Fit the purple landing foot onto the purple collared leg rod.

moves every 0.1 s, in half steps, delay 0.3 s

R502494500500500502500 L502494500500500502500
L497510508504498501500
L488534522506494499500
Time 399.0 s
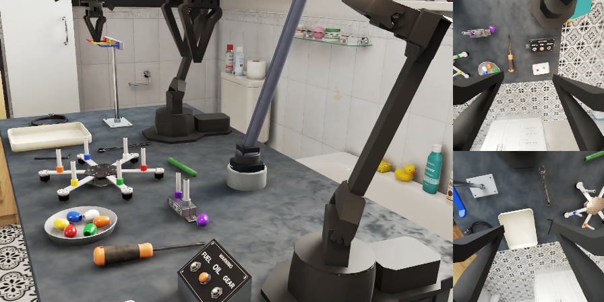C519 R404534603500600500537500407066 L490521414501600500537500407066

L478564541513486498500
L473590560519478495500
L473608574525472494500
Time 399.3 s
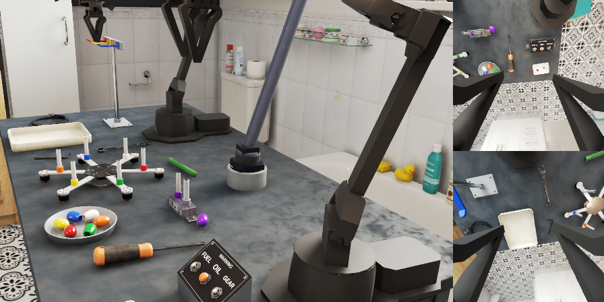C519 R404534603500600500537500407066 L489521415501600500537500407066

L477622583530466491478
L484630591532462490500
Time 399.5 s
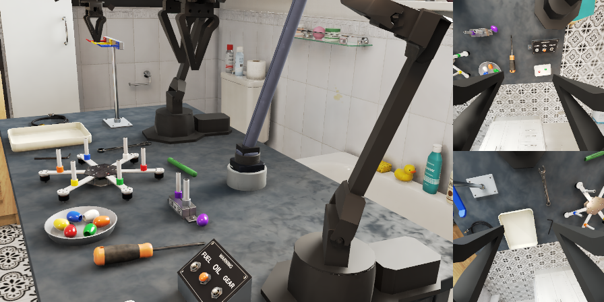C519 R404534603500600500537500407066 L487526418502600503541502409066

L493632594533458486500
L502634594531452483500
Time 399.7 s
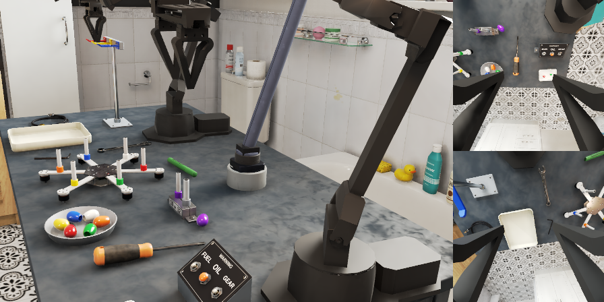C519 R404534603500600500537500407066 L486533422503600508547506412066

L512638594530448479500
L521640587527442474500
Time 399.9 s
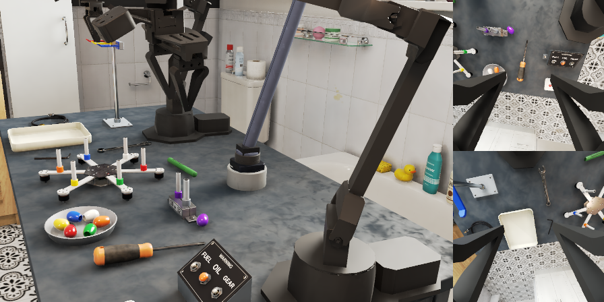C519 R404534603500600500537500407066 L484545430505598519558513420050

L528642580525440472500
L536644571522436469500
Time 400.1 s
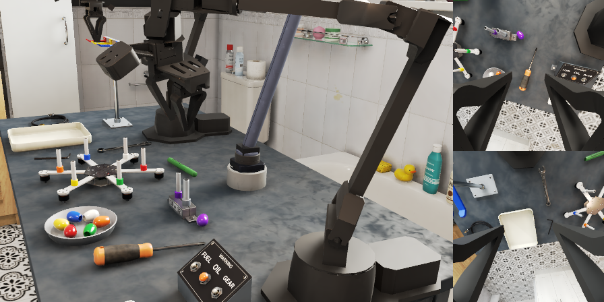C519 R404534603500600500537500407066 L484555437506596528569516429044

L541644564520436469500
L543636554513442472500
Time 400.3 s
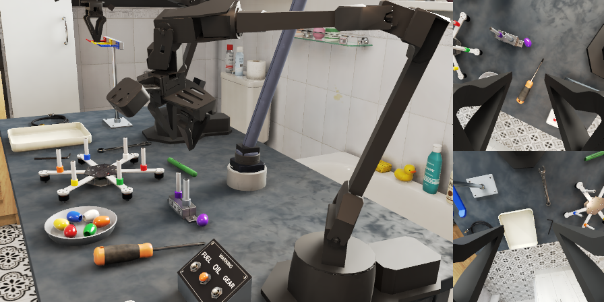C519 R404534603500600500537500407066 L485566443508593536580516442044

L541620544508452477500
L531596532505464483500
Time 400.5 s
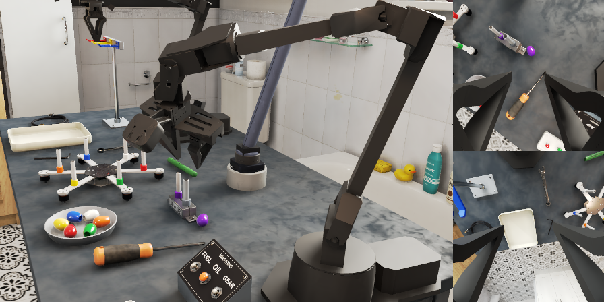C519 R404534603500600500537500407066 L487574447508591541588513454044

L520570522
L512546514501488494500
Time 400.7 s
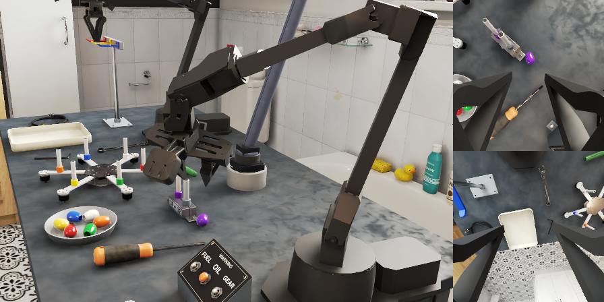C519 R404534603500600500537500407066 L491588453508588547596506473044

hold
hold
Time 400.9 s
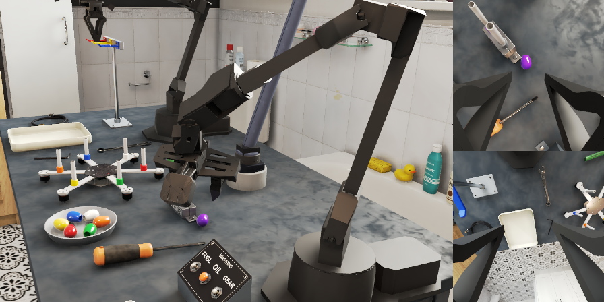C519 R404534603500600500537500407066 L493595455508587549598502482044

hold
hold
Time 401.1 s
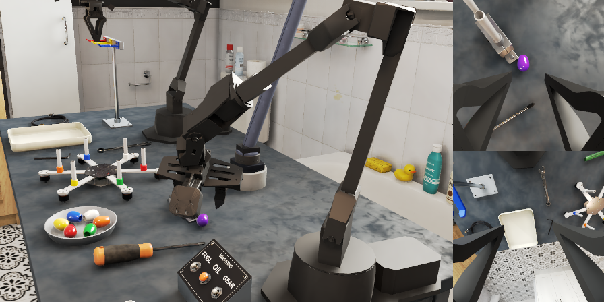C519 R404534603500600500537500407066 L494598456507587549599500485044

hold
hold
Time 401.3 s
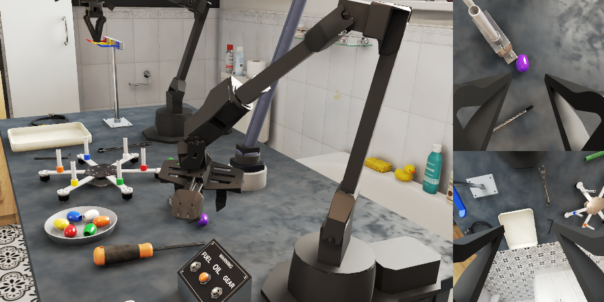C519 R404534603500600500537500407066 L494599456507587549599500486044

hold
L498514510502496500500
L495526517502494500500
L491540527504490499500
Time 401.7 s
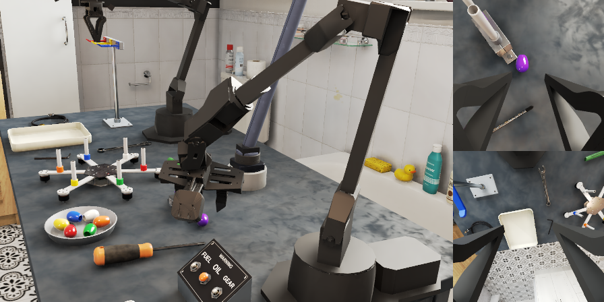C519 R404534603500600500537500407066 L494599456507587549599500486044

L488548530504490499500
L491552529504490499500
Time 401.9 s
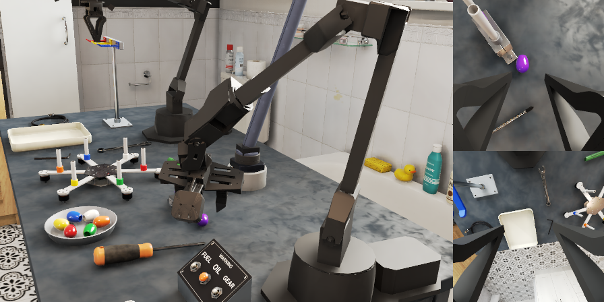C519 R404534603500600500537500407066 L494600457506587550599500487044

L493548525
L497540518
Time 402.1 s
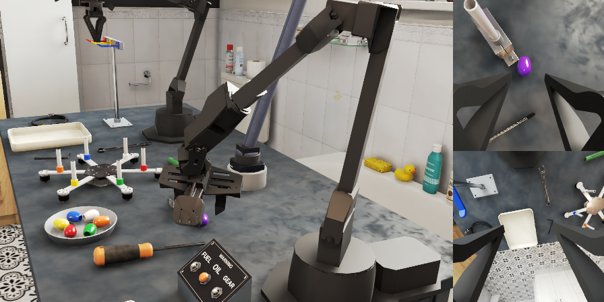C519 R404534603500600500537500407066 L493604459505586551599500490044

L500530512
L501518506500500500500
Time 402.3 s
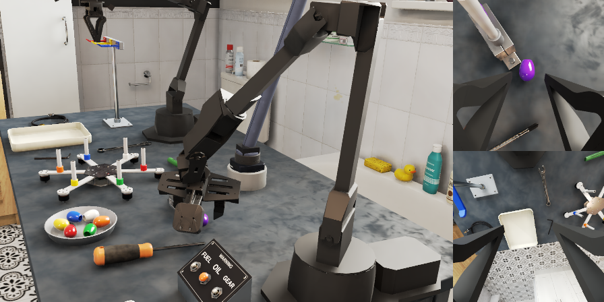C519 R404534603500600500537500407066 L492608461504586552600500492044

L501510504
hold
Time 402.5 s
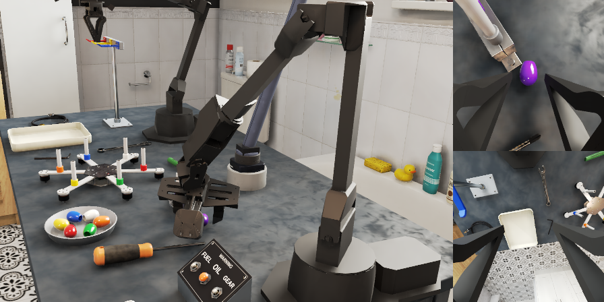C519 R404534603500600500537500407066 L492610462504585552600500492044

hold
hold
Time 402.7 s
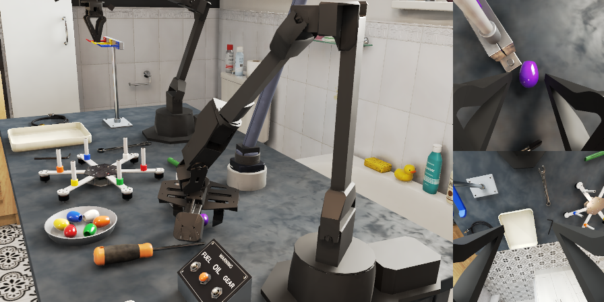C519 R404534603500600500537500407066 L492611462504585552600500492044

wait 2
L504504503500500500460
L504504503500500500460
L498504502500500500460
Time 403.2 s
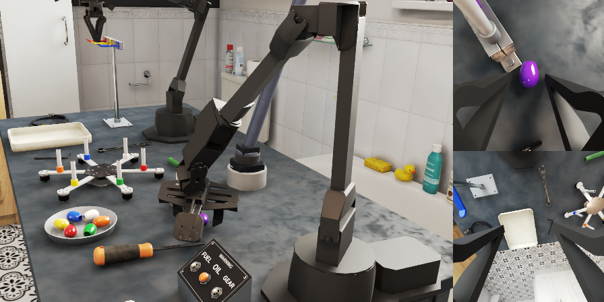C519 R404534603500600500537500407066 L492611463504585552600500492044

hold
L486504501499496504500
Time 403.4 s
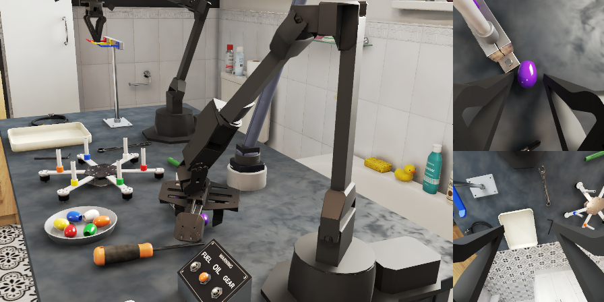C519 R404534603500600500537500407066 L493611462506585552600499491031

hold
hold
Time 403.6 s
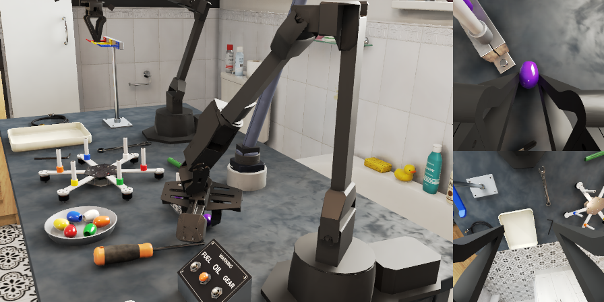C519 R404534603500600500537500407066 L494611463506585552600498491023

hold
L489464504503504507500
L487426506506510513500
L484390507508530522500
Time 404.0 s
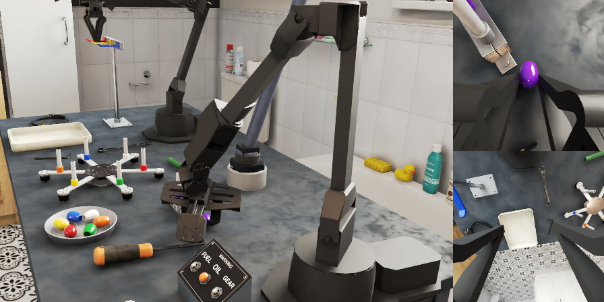C519 R404534603500600500537500407066 L493611463506585552600499492023

L482368511512550533500
L481374513513566539500
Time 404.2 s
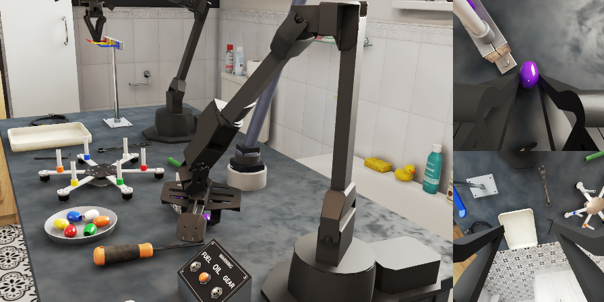C519 R404534603500600500537500407066 L494610463507585552599498490023

L483390515513576543500
L483412517513580541500
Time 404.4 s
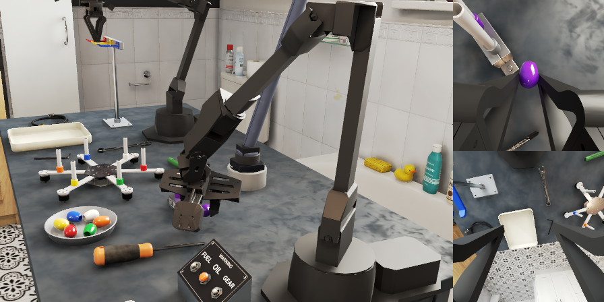C519 R404534603500600500537500407066 L493601463507584553598504480023

L482430519514580537500
L482440521518580536500
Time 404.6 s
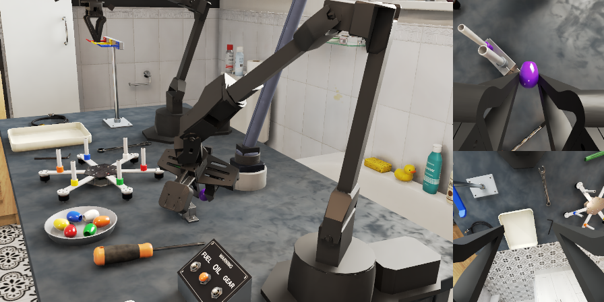C519 R404534603500600500537500407066 L492594464510584554591514461023

L482450521518578536500
L482456523522578534500
